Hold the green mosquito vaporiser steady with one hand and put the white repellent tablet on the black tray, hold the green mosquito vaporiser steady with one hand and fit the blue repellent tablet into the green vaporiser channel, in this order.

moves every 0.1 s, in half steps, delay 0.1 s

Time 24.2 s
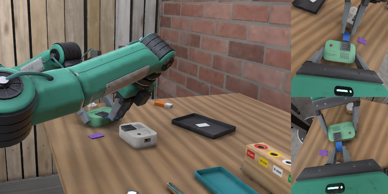C516 R488577457457584534562500579021e450543370 L478581468553574459439500421096e377575540

hold
R496500500
R494500501
R492500503
R494498503
R494498503
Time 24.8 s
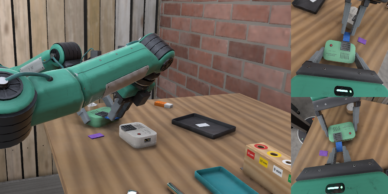C516 R487578458457584534562500579021e450543370 L478581468553574459439500421096e377575540

R494498503
R494498503
R494498501
hold
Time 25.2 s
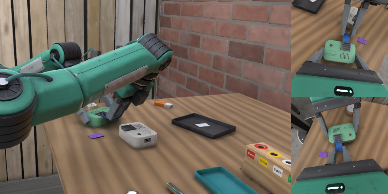C516 R486578458457584534562500579021e450544370 L478581468553574459439500421096e377575540

R496498500
hold
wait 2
R494498503502500502500
R491496505505500507500
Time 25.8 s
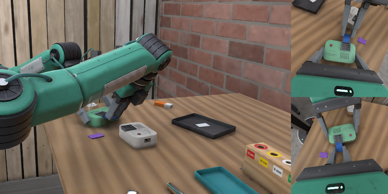C516 R486578459456583534562500579021e449544370 L478581468553574459439500421096e377575540

R489496505509500511500
R489496505511500513500
R489496507511500515500
R489496507511500515500
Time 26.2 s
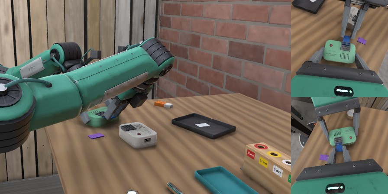C516 R484577460449576540562500579021e449546371 L478581468553574459439500421096e377575540

R487496507513500515500
R487498507513498513500
R489496505509498511500
R489498505507500511500
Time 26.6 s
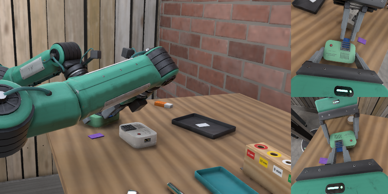C516 R482577461442568545561500579021e448549372 L478581468553574459439500421096e377575540

R491498505
R492498503
L498498500
hold
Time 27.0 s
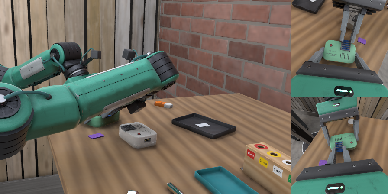C516 R481577462441566547562500579021e447550372 L477581468553574459439500421096e377575540

hold
R498496500500500500510
R498496500500500500508
hold
hold
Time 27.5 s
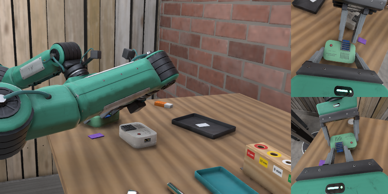C516 R481577462440566547562500579029e447549372 L478581469553574459439500421096e377575540

R500496496
R509490491
R513476487500500500531
R513460487
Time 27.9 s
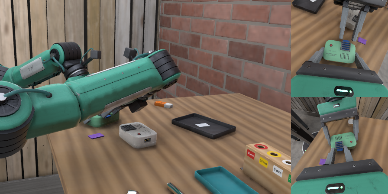C516 R483575461440565546562500579030e448548372 L478581469553574459439500421096e377575540

R511448489
R509440489
R507438491
R505442492e514462501
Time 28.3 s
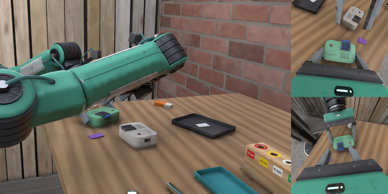C516 R486564459440565547562500579060e450542371 L478581468553574459439500421096e377575540

R505450494e512462499 L498498500500500500514
R504456496
R500470496
hold
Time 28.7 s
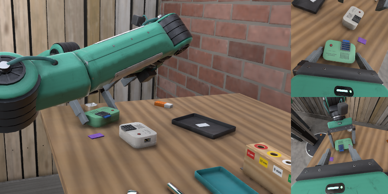C516 R487555458440565547562500579060e452536371 L478581469553574459439500421110e377575540

R498496500 L494490501
L489476507
L483460512
L478448516
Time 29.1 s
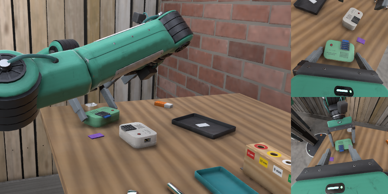C516 R487555458440565547562501579060e452536371 L476577470553574459439500421110e377574542

L476442516
L476438516
L476442516
L479448514
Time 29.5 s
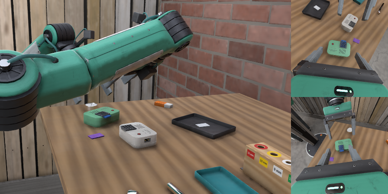C516 R487555458440565547562500579060e452536371 L471565473553574459439500421110e378569546

L481456512
L485462511
L487472507
L494486503
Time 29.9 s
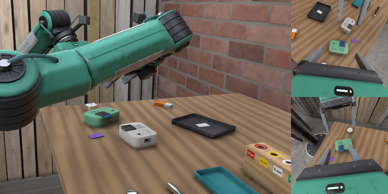C516 R487555458440565547562500579060e452536371 L468558476553574459439500421110e378566549

hold
hold
hold
L498498498
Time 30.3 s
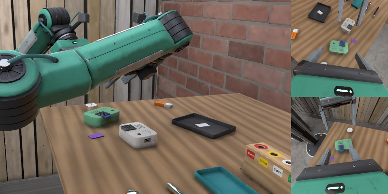C516 R487555458440565547562500579060e452536371 L468557476553574459439500421110e379566549

hold
hold
hold
hold
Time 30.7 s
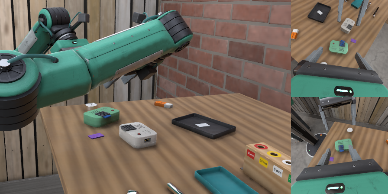C516 R487555458440565547562500579060e452536371 L468557476553574459439500421110e379566549

done
